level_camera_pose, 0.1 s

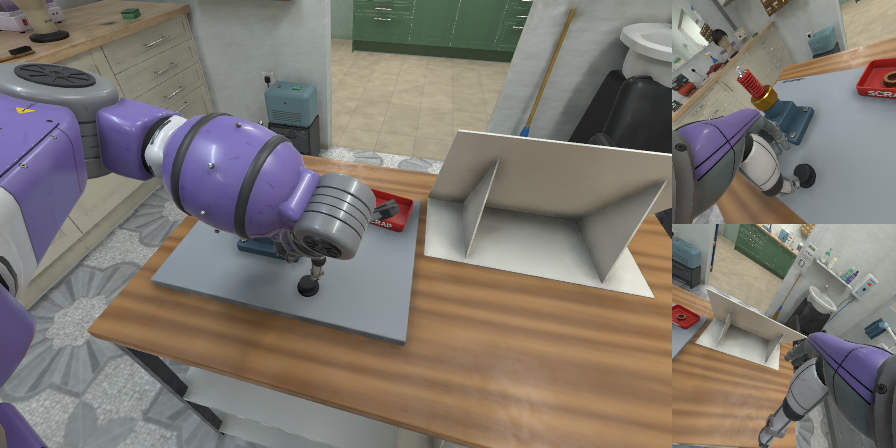R 348 126 103, 0 100 0, 52 0 86, 96, tips 15 -12 123, 21 106 124, 4 106 125, -13 107 122. L -52 414 323, 0 100 0, 60 0 -80, 40, tips 15 -19 124, 24 -74 126, 7 -75 125, -10 -40 66. Base. Head 31 45. Camera 1307, 0 71 71, 100 0 0
R587531276500600500552500586096t500500500i500500500m500500500r500500500 L487603331500600500560500420040t500500500i500500500m500500500r500500500 B500500500 E500500

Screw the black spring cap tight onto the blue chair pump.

R587532276 L487610331500600500560500420040r500499500
